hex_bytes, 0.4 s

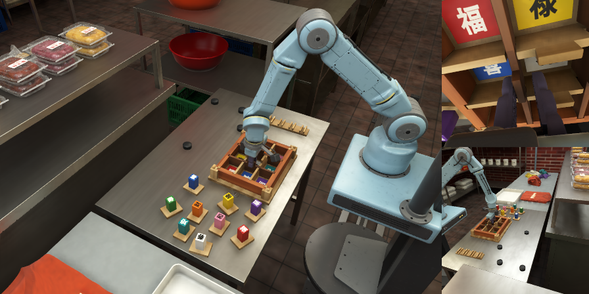R 132 877 914, 0 100 0, 49 0 87, 18. Camera 938, 2 66 75, 100 -3 0

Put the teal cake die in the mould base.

7FE7DC68F800800800BFB
